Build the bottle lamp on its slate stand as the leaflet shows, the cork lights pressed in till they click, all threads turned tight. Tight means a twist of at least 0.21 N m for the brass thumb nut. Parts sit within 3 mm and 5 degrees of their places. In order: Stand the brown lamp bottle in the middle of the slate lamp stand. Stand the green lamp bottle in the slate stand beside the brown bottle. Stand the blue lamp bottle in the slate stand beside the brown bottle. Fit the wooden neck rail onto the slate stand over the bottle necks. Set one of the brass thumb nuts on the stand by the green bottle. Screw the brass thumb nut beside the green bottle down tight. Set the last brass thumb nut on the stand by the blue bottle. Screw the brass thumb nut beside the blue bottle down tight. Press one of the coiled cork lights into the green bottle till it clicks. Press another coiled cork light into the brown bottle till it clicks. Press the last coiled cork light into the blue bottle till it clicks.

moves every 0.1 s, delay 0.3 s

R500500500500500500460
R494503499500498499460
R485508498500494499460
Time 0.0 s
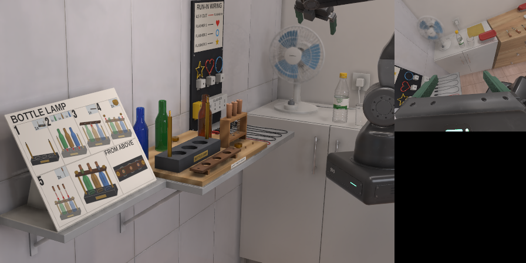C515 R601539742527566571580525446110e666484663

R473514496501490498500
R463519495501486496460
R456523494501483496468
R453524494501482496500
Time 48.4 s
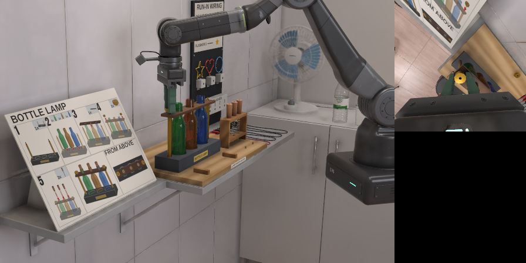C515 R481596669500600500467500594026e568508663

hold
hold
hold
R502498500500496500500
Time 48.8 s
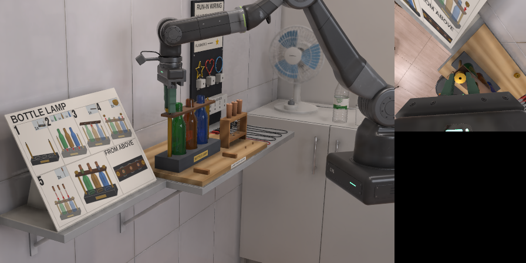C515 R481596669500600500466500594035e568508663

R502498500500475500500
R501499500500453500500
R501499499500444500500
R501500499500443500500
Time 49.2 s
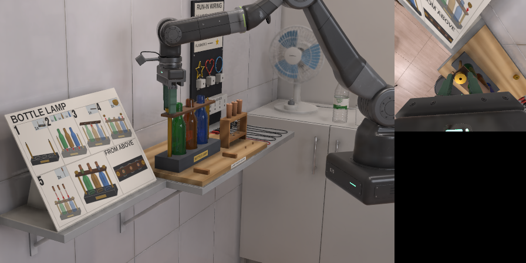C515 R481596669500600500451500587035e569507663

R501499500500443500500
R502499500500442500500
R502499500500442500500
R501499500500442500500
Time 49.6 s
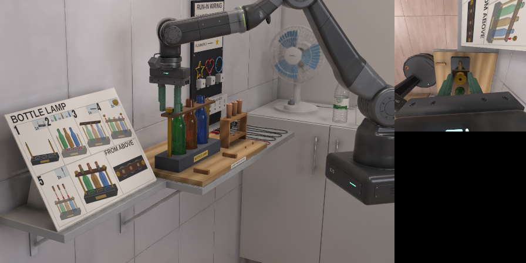C515 R481596669500600500402500519035e568507663

R501499500500442500500
R501500500500443500500
R501499500500443500500
R501499500500442500500
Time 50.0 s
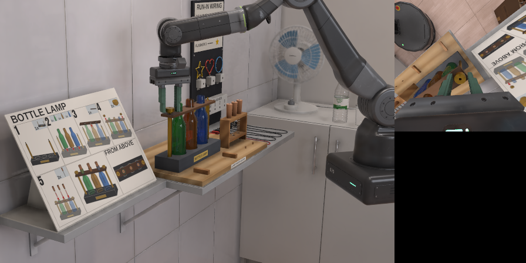C515 R481596669500600500424500435035e569507663

R502499500500442500500
R502499500500442500500
R501499500500442500500
R501500500500443500500
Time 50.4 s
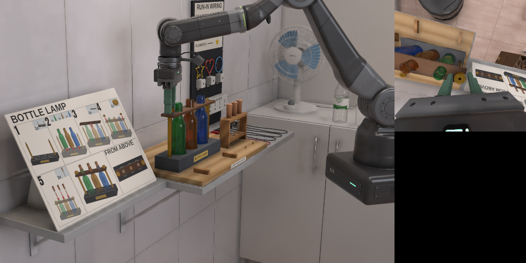C515 R481596669500600500502500400035e569507663

R501500500500443500500
R501499500500442500500
R501499500500442501500
R501499500500442501500
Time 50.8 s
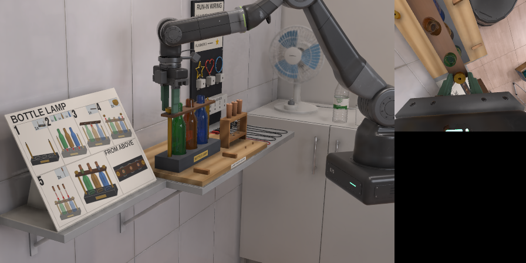C515 R481596669500600500579500439035e569507663

R501499500500442500500
R501499500500443500500
R501499500500443500500
R501499500500446501465
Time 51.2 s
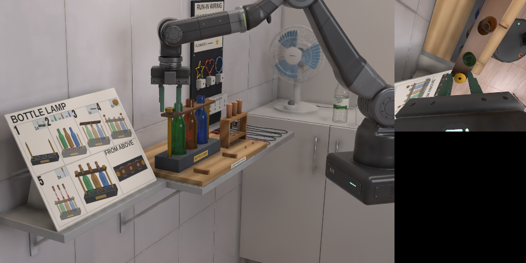C515 R481596669500600500597500523035e569507663

R501500500500467501500
R501499500500489500500
hold
hold
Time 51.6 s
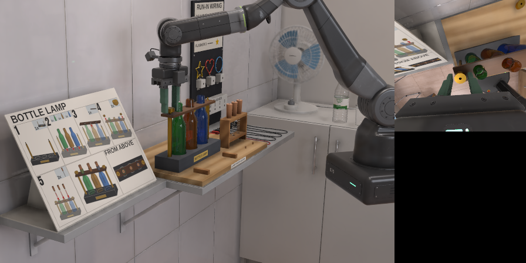C515 R481596669500600500558500582035e569507664

hold
hold
hold
hold
hold
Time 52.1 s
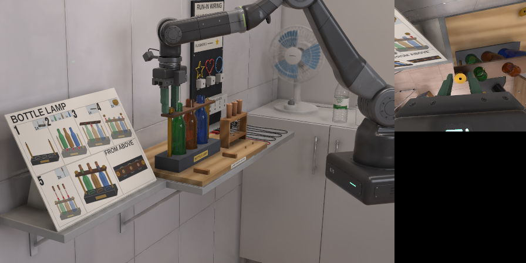C515 R481596669500600500556500583027e569507663

R501499500500504500500
R501499500500525500500
R501499500500547500500
R501499500500556500500
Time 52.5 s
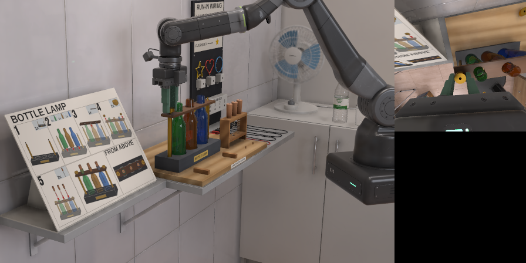C515 R481596669500600500558500581026e569507664

R502499499500557500500
R502499499500557500500
R502499499500558500500
R502499499500558500500
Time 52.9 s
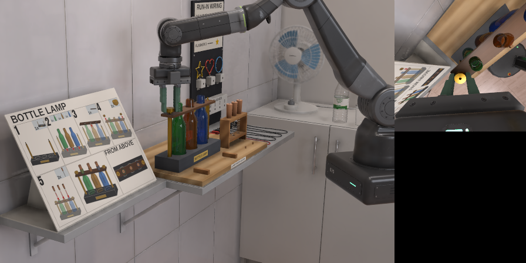C515 R481596669500600500599500515026e569507663

R502499499500558500500
R502500499500558500500
R502500499500557500500
R502500499500557500500
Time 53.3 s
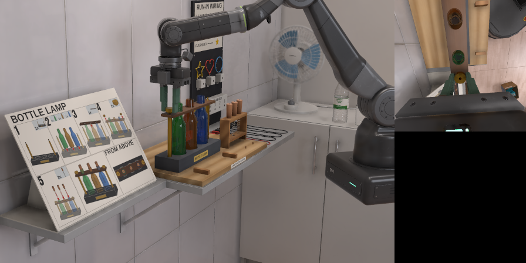C515 R481596669500600500574500433026e569507663

R502500499500558500500
R502500499500558500500
R501500499499558500500
R501500499499558500500
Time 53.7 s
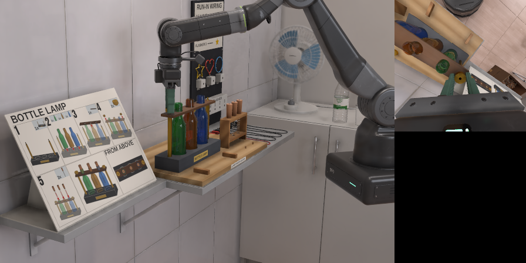C515 R481596669500600500495500400026e569507663

R501500499500557500500
R501500498500557500500
R501500498499558500500
R501500499500558500500
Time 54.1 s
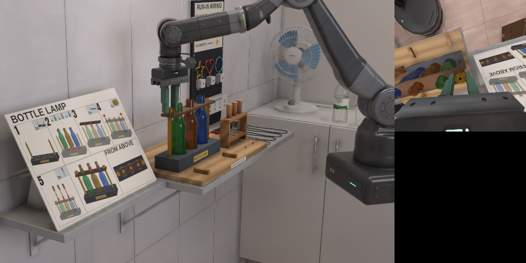C515 R481597669500600501419500441026e568507663

R501500499500558500500
R501500499500558501500
R501500499500558501500
R501500499500558500500
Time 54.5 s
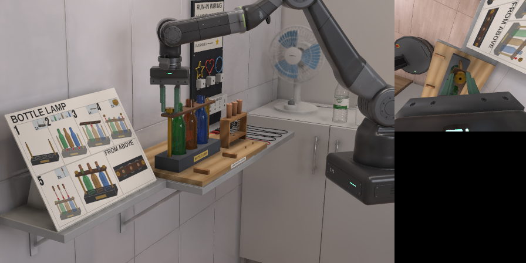C515 R481597669500600500403500526026e568508663

R501500499500553500510
R501500499500533501508
hold
hold
